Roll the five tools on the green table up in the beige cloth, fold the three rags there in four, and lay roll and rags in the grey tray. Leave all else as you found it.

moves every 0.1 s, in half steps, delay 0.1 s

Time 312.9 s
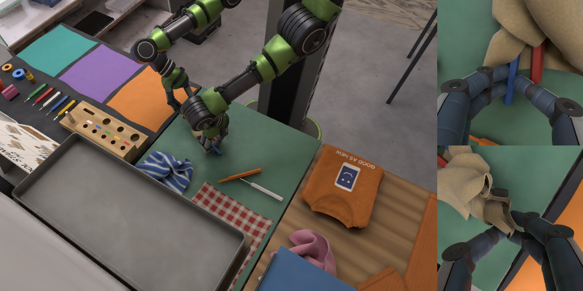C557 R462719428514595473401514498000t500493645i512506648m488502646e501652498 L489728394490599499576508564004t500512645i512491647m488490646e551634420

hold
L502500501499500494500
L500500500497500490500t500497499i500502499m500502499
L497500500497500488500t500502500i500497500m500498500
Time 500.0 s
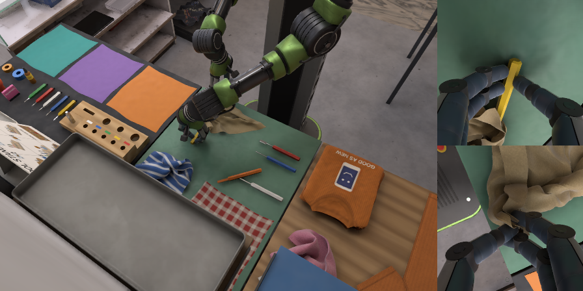C557 R495725450493596473432476431000t500500641i512508648m488492642e513644532 L473729404503600508405500532006t500512645i512490646m488487647e561642427

R506500512
hold
hold
hold
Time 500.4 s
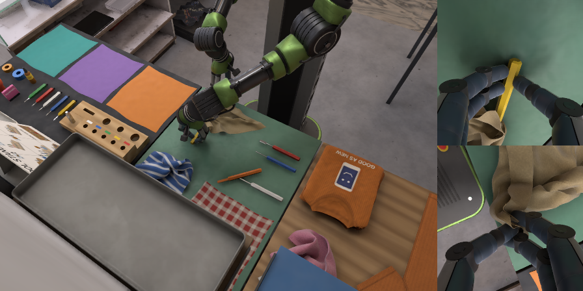C557 R495725452493596473432476431000t500500641i512508648m488492642e514644533 L473729404503600508405500532006t500512645i512490646m488487647e561642427

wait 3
R505500504500498500500
R508500509503496500500
R512500511503494500500
R512500511503494500500
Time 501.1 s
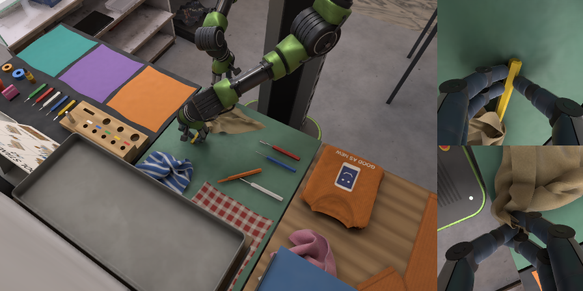C557 R496725453493596474433476430000t500500641i512508648m488492642e513644534 L473729404503600508405500532006t500512645i512490646m488487647e561642427

R512500511503494500500
R512500511503494500500
R507500508503496500500
R505500504
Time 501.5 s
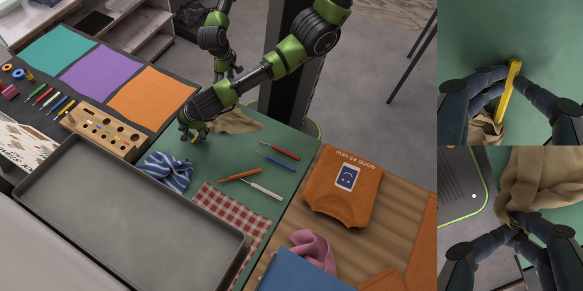C557 R498725455494597475435477427000t500501641i512508648m488492642e512643536 L473729404503600508405500532006t500512645i512490646m488487647e561642427

hold
hold
hold
hold
hold
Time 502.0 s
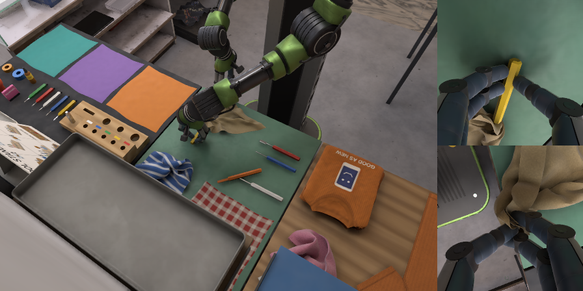C557 R498725455494597475435478427000t500500641i512508648m488492642e512643536 L473729404503600508405500532006t500512645i512490646m488487647e561642427

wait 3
R502500504
R506500509
R508500513
R508500513
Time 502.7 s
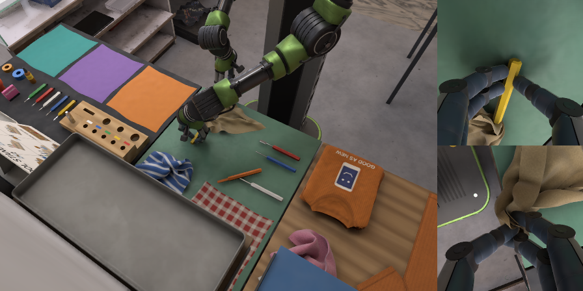C557 R499725456494597475435478427000t500501641i512508648m488492642e512643536 L473729404503600508405500532006t500512645i512490646m488487647e561642427

R508500513
R507500510
R507500508
hold
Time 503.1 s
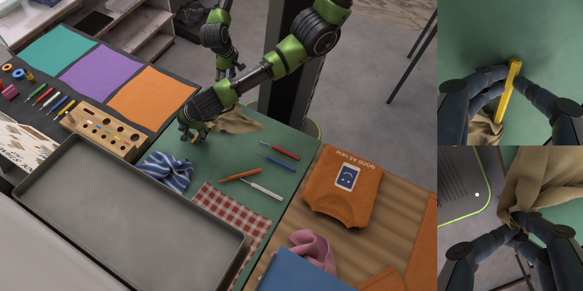C557 R500725458494597475435477427000t500501641i512508648m488492642e512642539 L473729404503600508405500532006t500512645i512490646m488487647e561642427

hold
hold
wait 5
R504500505
R506500509
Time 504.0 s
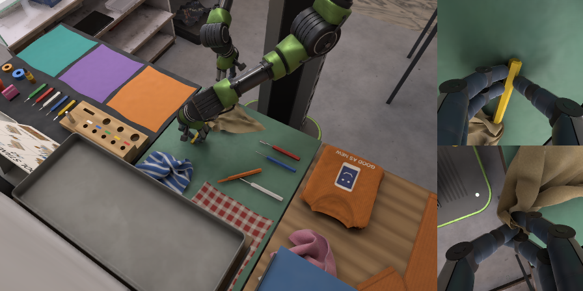C557 R500725458494597475435477427000t500501641i512509648m488492642e512642539 L473729404503600508405500532006t500512645i512490646m488487647e561642427

R508500513
R506500515
R508500516
R508500513
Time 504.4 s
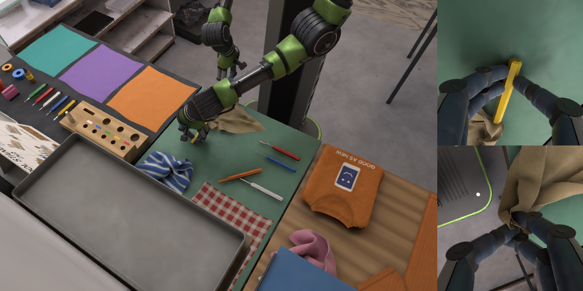C557 R501725460494597475435477427000t500501641i512509648m488492642e512641541 L473729404503600508405500532006t500512645i512490646m488487647e561642427

R507500510i500468481
hold
hold
hold
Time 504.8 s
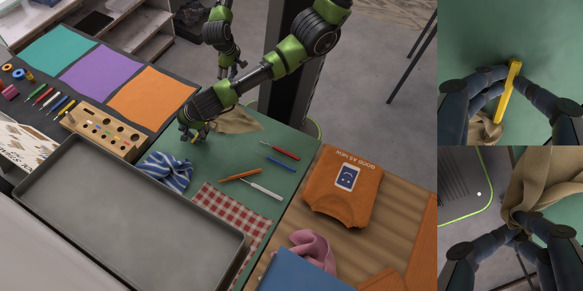C557 R502725461494597475435477427000t500501641i512510649m488492642e512640542 L473729404503600508405500532006t500512645i512490646m488487647e561642427

hold
hold
hold
hold
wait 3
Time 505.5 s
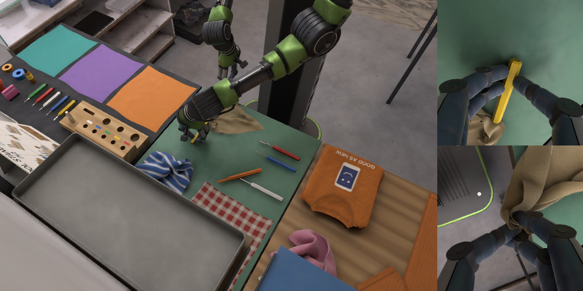C557 R502725461494597475435477427000t500501641i512510649m488492642e512640542 L473729404503600508405500532006t500512645i512490646m488487647e561642427

hold
hold
hold
hold
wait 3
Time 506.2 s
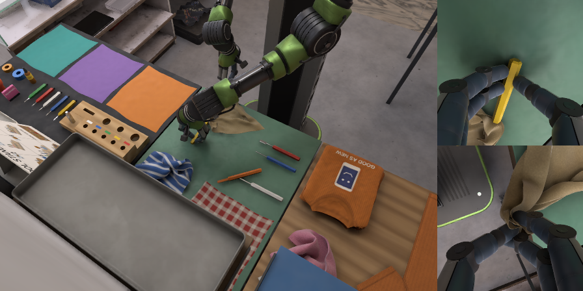C557 R502725461494597475435477427000t500501641i512510649m488492642e512640542 L473729404503600508405500532006t500512645i512490646m488487647e561642427

hold
hold
hold
hold
hold
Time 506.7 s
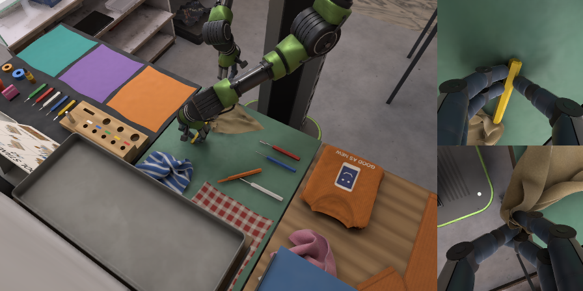C557 R502725461494597475435477427000t500501641i512510649m488492642e512640542 L473729404503600508405500532006t500512645i512490646m488487647e561642427

hold
hold
hold
hold
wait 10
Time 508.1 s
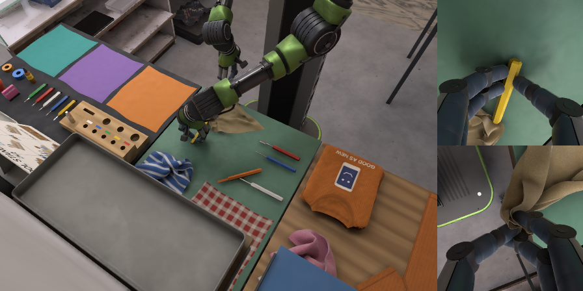C557 R502725461494597475435477427000t500501641i512510649m488492642e512640542 L473729404503600508405500532006t500512645i512490646m488487647e561642427

hold
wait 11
R504500505
R506500509503500500500
R507500510
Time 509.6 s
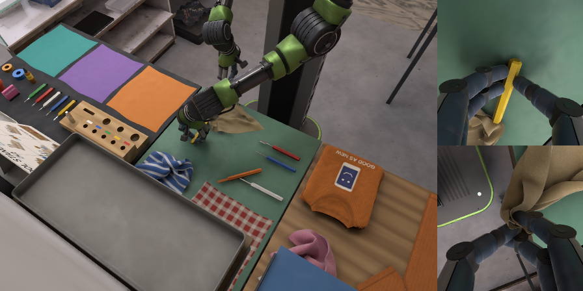C557 R502725461494597475435477427000t500501641i512510649m488492642e512640542 L473729404503600508405500532006t500512645i512490646m488487647e561642427

R508500513504498498500
R508500513
R508500513
hold
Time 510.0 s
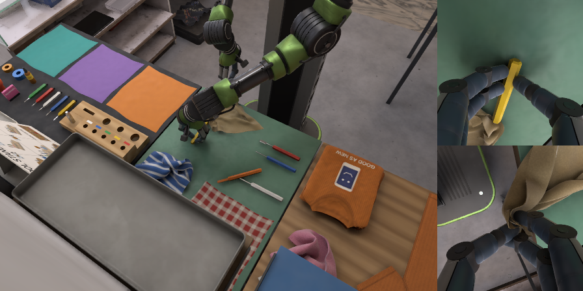C557 R503725463495597476435478427000t500502641i512511649m488492642e512640543 L473729404503600508405500532006t500512645i512490646m488487647e561642427

Rt500522484
hold
hold
hold
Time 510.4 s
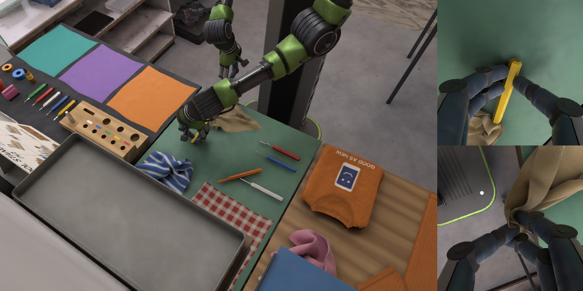C557 R503725463495597476435478427000t500502641i512511649m488492642e511639543 L473729404503600508405500532006t500512645i512490646m488487647e561642427

hold
hold
hold
hold
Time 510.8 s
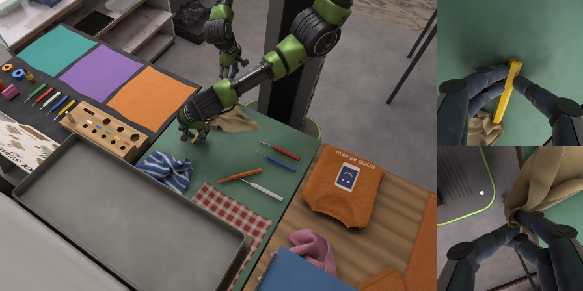C557 R503725463495597476435478427000t500502641i512511649m488492642e511639543 L473729404503600508405500532006t500512645i512490646m488487647e561642427

R506502512
R508502516
R511500518
R511500518
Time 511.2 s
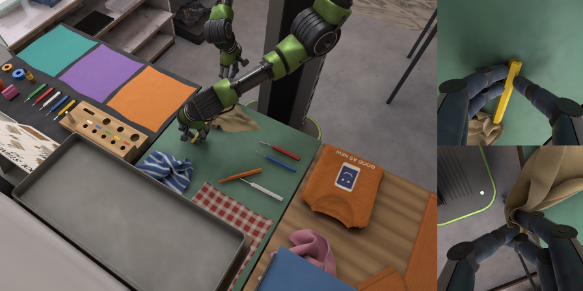C557 R503725464495597476435478427000t500502641i512512649m488492642e511639544 L473729404503600508405500532006t500512645i512490646m488487647e561642427

R510500517504500498500
hold
hold
hold
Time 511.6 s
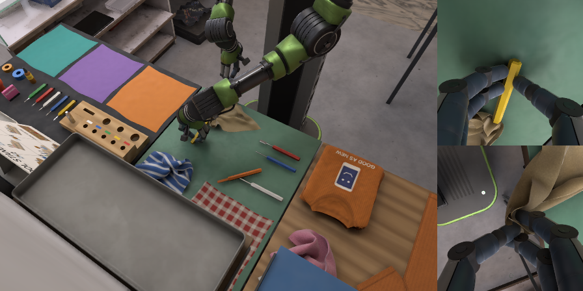C557 R504725465495597476435479427000t500503640i512513650m488492642e511638545 L473729404503600508405500532006t500511645i512490646m488487647e561642427

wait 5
R508502513
R510502517
R510500520
R509500522i500463479
R508500519t500518486
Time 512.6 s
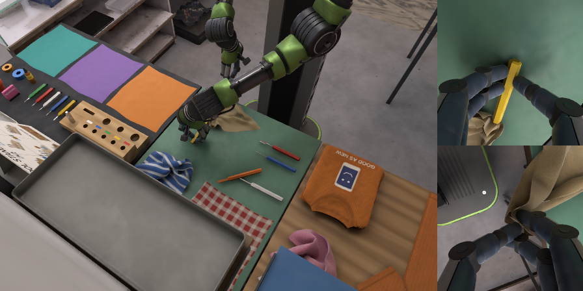C557 R505725466495597477435479427000t500507638i512512650m488491641e510638546 L473729404503600508405500532006t500511645i512490646m488487647e561642427

hold
Rt500516488
hold
hold
hold
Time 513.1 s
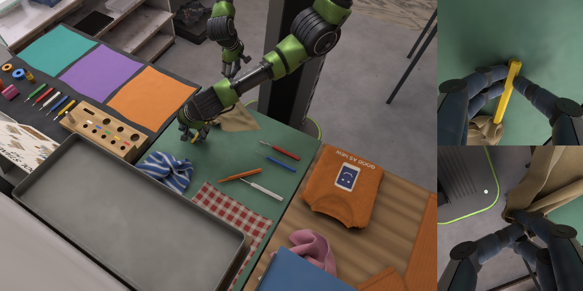C557 R505725467495597477435479427000t500507638i512511649m488490641e510637547 L473729404503600508405500532006t500511645i512490646m488487647e561642427

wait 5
R496500495
R489498484
R484498475
R482496471
R481498468
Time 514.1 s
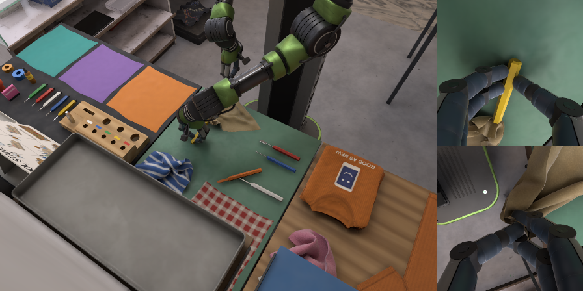C557 R503725465495597477435480427000t500507638i512510649m488490641e512639543 L473729404503600508405500532006t500511645i512490646m488487647e561642427

R481498468
R487498478i500468481
hold
hold
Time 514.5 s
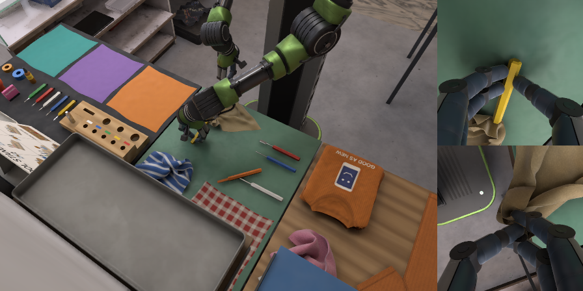C557 R501725460495597477435480427000t500507638i512509649m488490640e513641539 L473729404503600508405500532006t500511645i512490646m488487647e561642427

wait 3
R498500499i500469482m500488492
R497498500t500506495i500478487m500498497
R494498501t500486504i500498495m500517504
R496498502t500473507i500512498m500526506
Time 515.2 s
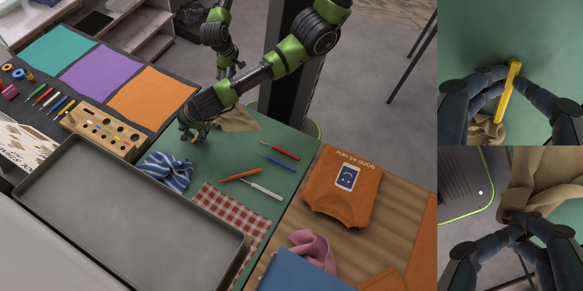C557 R500724460495597477435480427000t500506638i512509648m488491640e513641539 L473729404503600508405500532006t500511645i512490646m488487647e561642427

R496498502t500469508i500516498m500524506
R496498502t500465508i500516499m500524507
Rt500479505i500508500m500523506
R497500500t500496501i500502501
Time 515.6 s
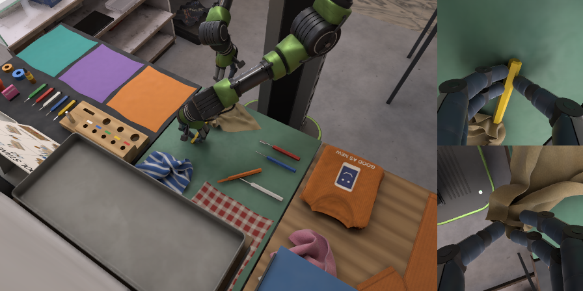C557 R499724461495597477435480427026t500475645i512523646m488514645e514641539 L473729404503600508405500532006t500511645i512490646m488487647e561642427

hold
Rm500503500
Rt500502500i500499500
hold
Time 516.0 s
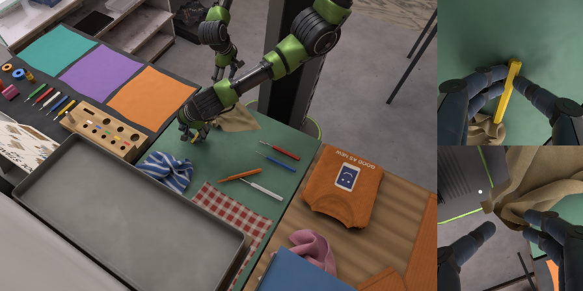C557 R499724461495597477435480427031t500475646i512524647m488522647e514641539 L473729404503600508405500532006t500511645i512490646m488487647e561642427

hold
hold
hold
hold
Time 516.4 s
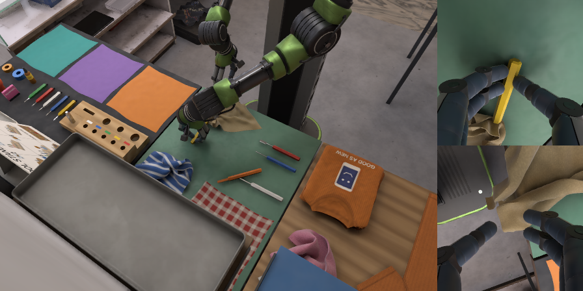C557 R499724461495597477435480427030t500476646i512523647m488523647e514641539 L473729404503600508405500532006t500511645i512490646m488487647e561642427

hold
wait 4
R484484501497508500500t500496500i500503500m500504500
R468468503494516498500t500488500i500512500m500512500
R456456505492522497500t500480500i500519500m500520500
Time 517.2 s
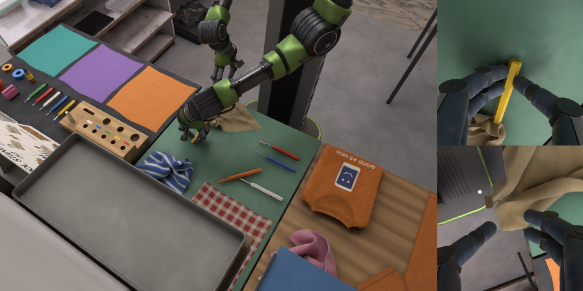C557 R497722461495597476432479429037t500472646i512526647m488526647e518641539 L473729404503600508405500532006t500511645i512490646m488487647e561642427

R456458502494524495500
R464466498495524496500
R470476493495526496500
R481486488498528496500
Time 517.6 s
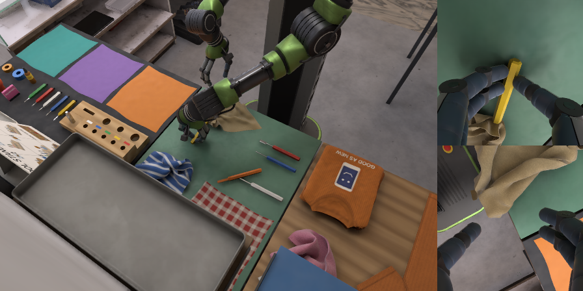C557 R491716461494596474423479439068t500456646i512542647m488542647e526640536 L473729404503600508405500532006t500512645i512490646m488487647e561642427

R486494485501530496500
R490498483504530495500
R490500483505530494500
R492500481505530494500
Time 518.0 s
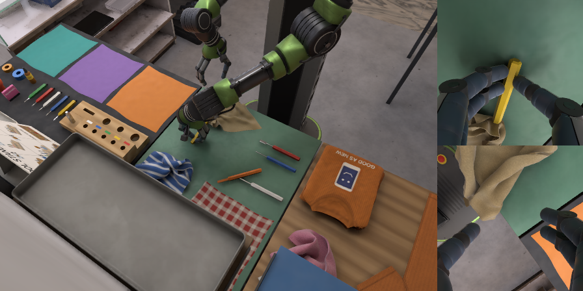C557 R488714459492597475413481454070t500456646i512542647m488543647e527641533 L473729404503600508405500532006t500512645i512490646m488487647e561642427

R492500481505532494500
R493500480505532494500
R493500480505532494500
R496500479505532494500
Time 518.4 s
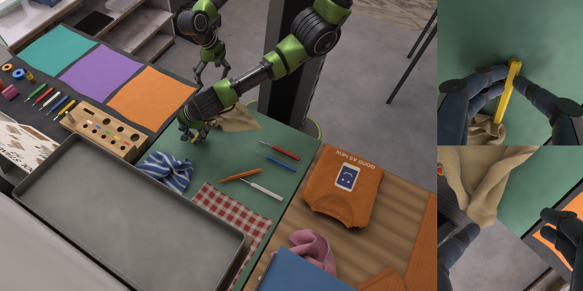C557 R487714455492598480405486473070t500456646i512542647m488543647e525643529 L473729404503600508405500532006t500512645i512490646m488487647e561642427

R496502479505530494500
R499502479505530494500
R499502479505530494500
R501500478505532494500
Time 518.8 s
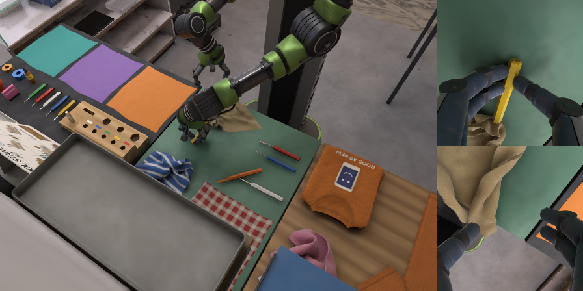C557 R486715452492599485401491490070t500456646i512542647m488543647e523644527 L473729404503600508405500532006t500511645i512490646m488487647e561642427

R501500476505532494500
R502502474505532494500
R504502475505532494500
R507502475503532492500
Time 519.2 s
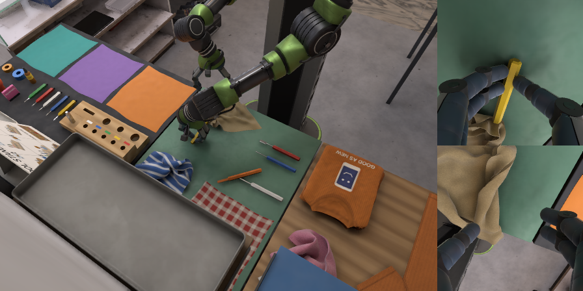C557 R486715448493599490401494510070t500456646i512542647m488543647e521645526 L473729404503600508405500532006t500511645i512490646m488487647e561642427

R511502473503530492500
R512504471502530494500
R513504470505530494500
R516504469505532494500
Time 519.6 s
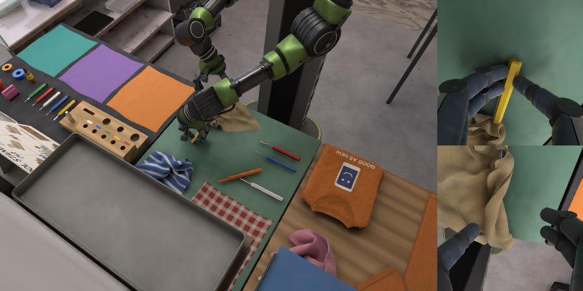C557 R488716443496600493404498528070t500456646i512542647m488543647e518646525 L473729404503600508405500532006t500511645i512490646m488487647e561642427

R517504468505530494500
R514504478502522497500
hold
R502500497
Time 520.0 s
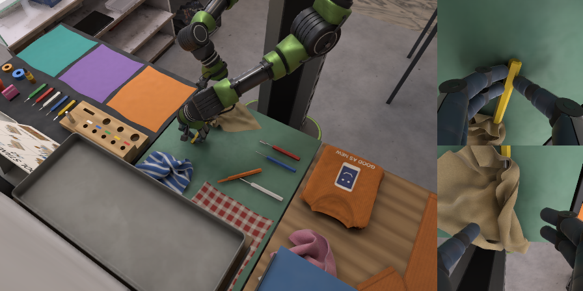C557 R491716439497600496409499541070t500456646i512542647m488543647e516647524 L473729404503600508405500532006t500511645i512490646m488487647e561642427

hold
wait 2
R502512497501502498500t500504500i500496500m500496500
R505524494t500505500m500495500
R506534492501504498500
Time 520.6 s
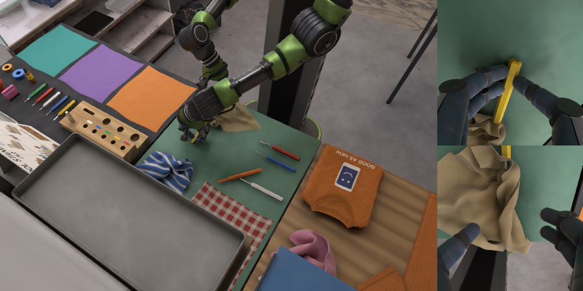C557 R491717439498600496409500542067t500457646i512541647m488541647e515647524 L473729404503600508405500532006t500512645i512490646m488487647e561642427

R506534492501506498500t500509499i500493499m500493499
R506532495501506498500t500501500i500499500m500499500
R504528495501506498500
R502524497
